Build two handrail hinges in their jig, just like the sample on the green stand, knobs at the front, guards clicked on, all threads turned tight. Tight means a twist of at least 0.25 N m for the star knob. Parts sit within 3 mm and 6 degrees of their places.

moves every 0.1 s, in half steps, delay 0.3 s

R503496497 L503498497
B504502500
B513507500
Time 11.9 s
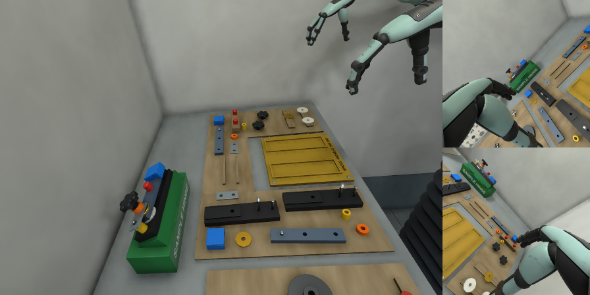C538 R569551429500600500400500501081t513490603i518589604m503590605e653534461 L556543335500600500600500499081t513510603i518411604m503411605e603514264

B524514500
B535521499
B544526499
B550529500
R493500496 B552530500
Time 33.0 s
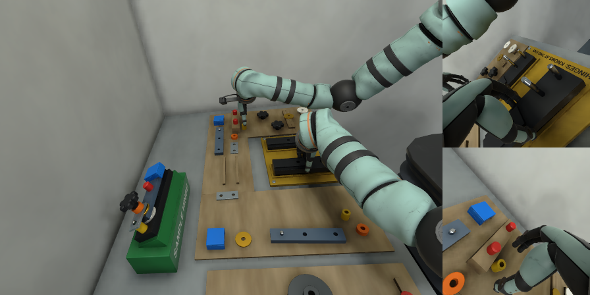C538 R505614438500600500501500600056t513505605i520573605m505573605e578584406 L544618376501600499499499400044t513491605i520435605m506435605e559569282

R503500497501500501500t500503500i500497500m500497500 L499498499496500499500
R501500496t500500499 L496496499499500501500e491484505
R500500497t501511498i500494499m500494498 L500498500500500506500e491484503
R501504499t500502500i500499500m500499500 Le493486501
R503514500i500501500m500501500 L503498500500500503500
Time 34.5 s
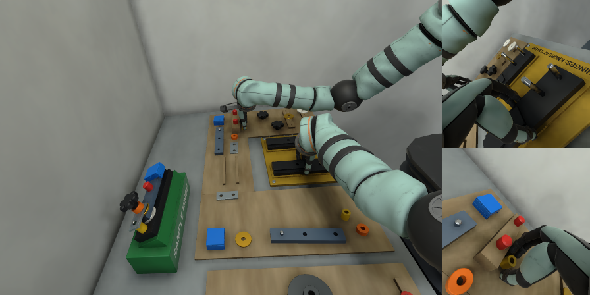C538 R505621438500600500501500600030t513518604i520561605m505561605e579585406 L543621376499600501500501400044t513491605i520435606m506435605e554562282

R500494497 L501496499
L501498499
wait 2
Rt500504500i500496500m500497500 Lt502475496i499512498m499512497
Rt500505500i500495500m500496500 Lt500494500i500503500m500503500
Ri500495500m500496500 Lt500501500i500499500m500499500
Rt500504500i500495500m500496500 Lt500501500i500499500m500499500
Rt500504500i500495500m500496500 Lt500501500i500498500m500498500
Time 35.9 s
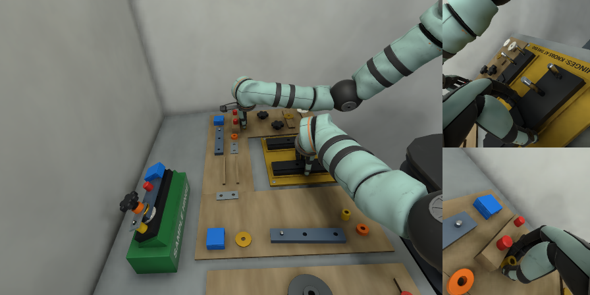C538 R505621438500600500501500600014t513526605i520552606m505553605e579585406 L543621376499600500500500400051t513495605i520432606m506432606e554562282

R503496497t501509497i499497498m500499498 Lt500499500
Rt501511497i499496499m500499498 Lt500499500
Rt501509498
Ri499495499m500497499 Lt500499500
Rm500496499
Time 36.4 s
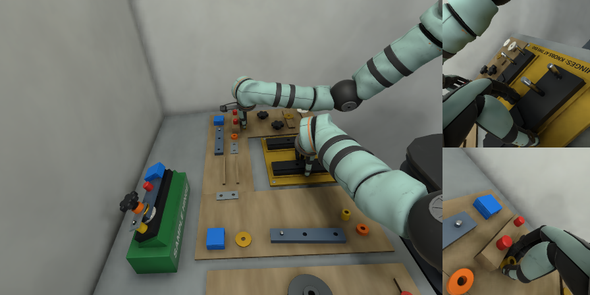C538 R505621438500600500501500600012t513527604i520550605m505552605e579585406 L543621376499600500500500400060t513498605i520425606m506425606e554562282

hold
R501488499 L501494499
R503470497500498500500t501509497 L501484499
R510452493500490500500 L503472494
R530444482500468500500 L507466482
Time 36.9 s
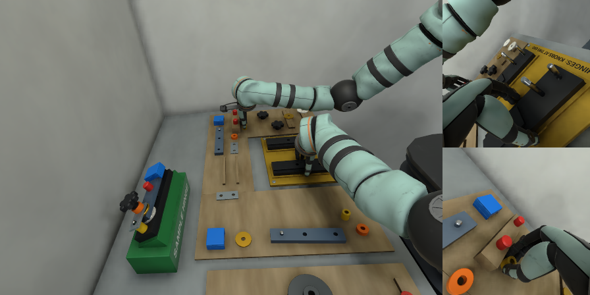C538 R505620438500600500501500600012t513527605i520550606m506552605e579585406 L543621376499600500500500400060t513497605i520425606m506425606e554562282

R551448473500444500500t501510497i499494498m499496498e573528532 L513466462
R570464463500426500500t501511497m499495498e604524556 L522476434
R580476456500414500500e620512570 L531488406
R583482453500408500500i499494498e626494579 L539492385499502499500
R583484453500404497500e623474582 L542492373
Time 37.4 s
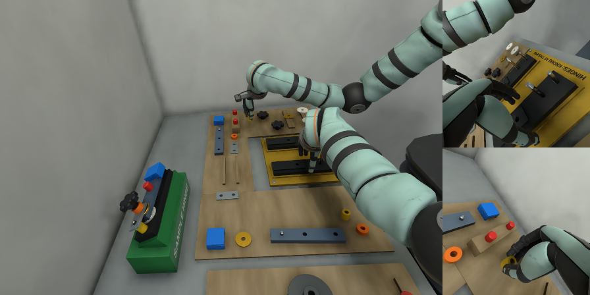C538 R512609434499600500471500596011t513527604i520550606m505551605e588589409 L545614371499600501500501400060t513497605i520425606m506425606e551560277

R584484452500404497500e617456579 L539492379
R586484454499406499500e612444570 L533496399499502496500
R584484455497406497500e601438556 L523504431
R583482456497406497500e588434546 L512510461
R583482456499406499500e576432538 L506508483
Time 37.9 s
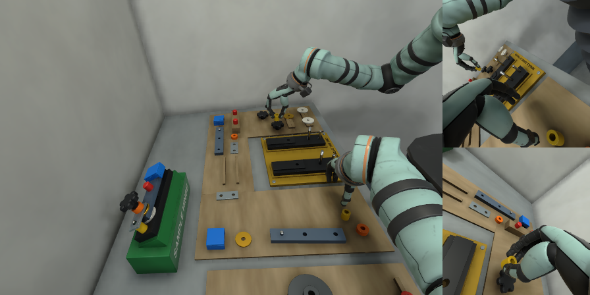C538 R535605421499600502408499539010t513528604i520550606m505551605e622585429 L554612340499600501499501400060t513497605i520425606m506425606e552560247

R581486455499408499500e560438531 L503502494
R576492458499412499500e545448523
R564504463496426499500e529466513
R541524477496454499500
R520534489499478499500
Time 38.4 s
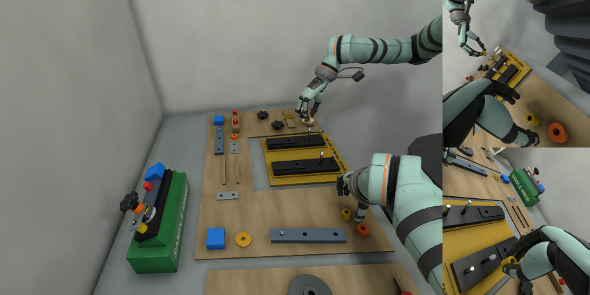C538 R557601409500600502411500455010t513528604i520550606m505551605e645569440 L557614333501600500499500400060t513497605i520425606m506425606e555560237

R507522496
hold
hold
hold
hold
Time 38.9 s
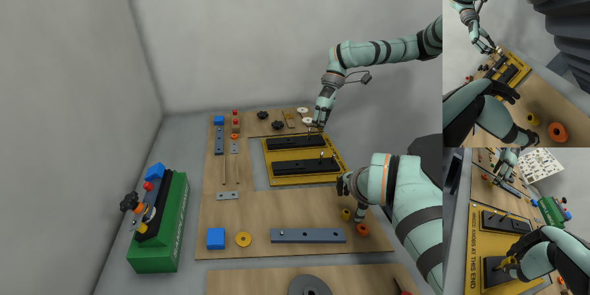C538 R564607405500600500429500430010t513528604i520550606m505551605e649566440 L557614333501600500499500400060t513497605i520425606m506425606e554560237

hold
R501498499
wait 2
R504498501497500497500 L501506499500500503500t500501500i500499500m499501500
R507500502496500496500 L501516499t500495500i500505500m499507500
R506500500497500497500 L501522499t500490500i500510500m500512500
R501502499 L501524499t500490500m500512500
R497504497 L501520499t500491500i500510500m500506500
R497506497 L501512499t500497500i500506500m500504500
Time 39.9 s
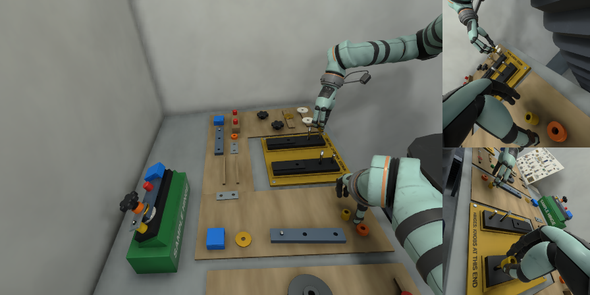C538 R565607406502600498429500430010t513528604i520550606m505551605e649566441 L557616333500600500499500400058t513496605i520425606m505426606e555561237

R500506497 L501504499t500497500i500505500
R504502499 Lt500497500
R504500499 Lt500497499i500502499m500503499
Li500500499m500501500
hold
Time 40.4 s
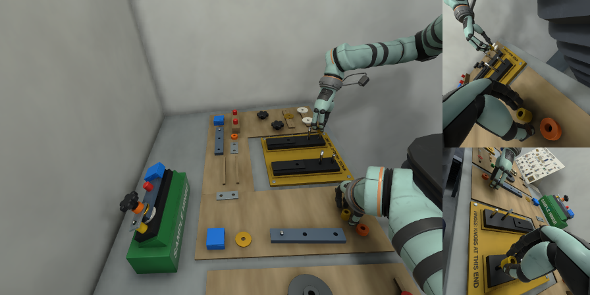C538 R564609405502600498428500430010t513528604i520550606m505552605e649567440 L556621333500600500499500400035t513486605i520439606m505438606e557564238

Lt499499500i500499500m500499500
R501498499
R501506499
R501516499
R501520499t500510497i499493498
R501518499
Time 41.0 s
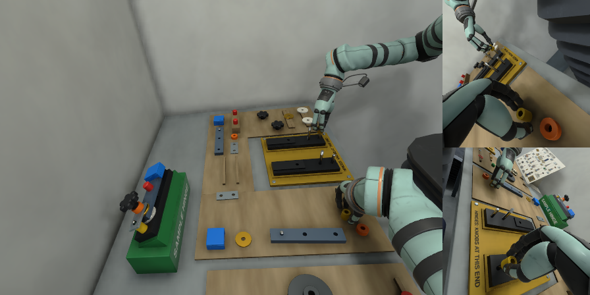C538 R564610406502600498429500430010t513528604i520550606m505552605e649567440 L556621333500600500499500400030t513482604i520439605m505439605e557564238

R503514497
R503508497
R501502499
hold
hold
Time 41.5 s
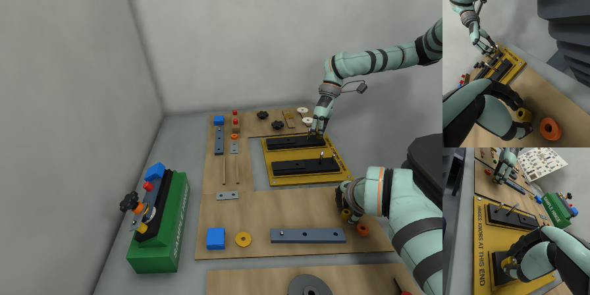C538 R564615406502600498429500430010t512528604i521549605m505552605e649569438 L556621333499600500499500400030t512482604i520439605m505439605e557564238

Rt501508498i499496499m500496499 Lt500498500i500502500m500503500
Rt500503499i499499499m500499499 Lt500496500i500504500m500505500
Rt500499500i500501500m500501500 Lt500496500i500504500m500505500
Rt500499500i500501500m500501500 Lt500496500i500504500m500505500
Rt500498500i500502500m500502500 Lt500496500i500504500m500505500
Rt500498500i500502500m500503500 Lt500496500i500504500m500505500
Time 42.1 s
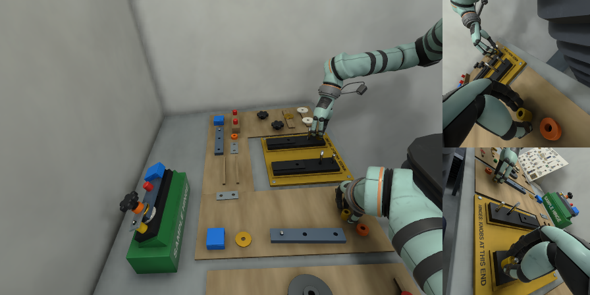C538 R564616406502600498428500430011t512527604i521549606m505552605e649570438 L556621333499600500499500400026t513480604i520441605m505442605e557564238

Rt500495500i500507500m500506500 Li500504500m500505500
Rt501490500i500512500m500511500 Lt500496500i500504500m500505500
Rt501488500i500514500m500511500 Lt500501500i500504500m500501500
Ri499510500 Li500505500
Lt500497499i499500500m500502499
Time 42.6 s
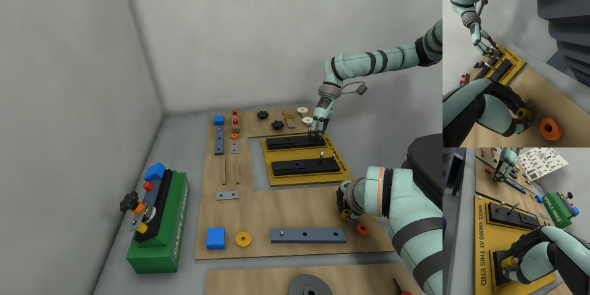C538 R564616406502600498428500430018t512524605i521553606m505556605e649570438 L556621333500600500499500400014t513475604i520447605m505449606e557564238

Lt501491498i499501499m500504498
Rm501500500
Lt501492498i500503499m500504498
R501494499 L503496500t500492498m500505498
R501486499e500500500 L504482507
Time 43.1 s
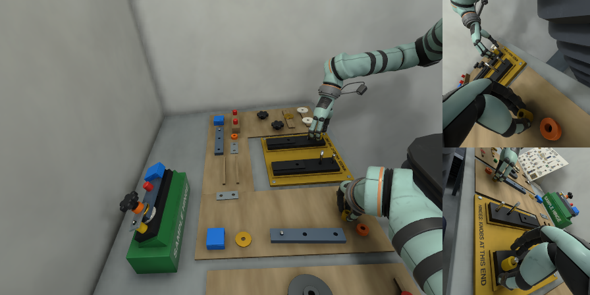C538 R564616406502600498428500430042t513512605i520567606m505567605e649570438 L556621333499600500499500400012t513475604i520449605m505450605e557564238

R501474499 L505468523
R503452500500502500500 L510464551
R503436511500508500500 L515464580i499503499
R502454542500524500500 L519460606
R501482576500544503500e540494487 L520458622t500491498
